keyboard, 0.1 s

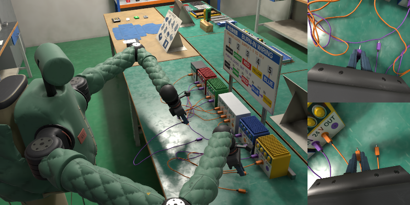R 315 965 955, 41 91 -10, -23 0 -97, 13. L 107 944 1330, 41 91 9, 22 0 -97, 13. Camera 1024, -4 52 85, 100 7 0

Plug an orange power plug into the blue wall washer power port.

R> d1 r5 w13 q2 x13 L> d5 r4 w21 x13
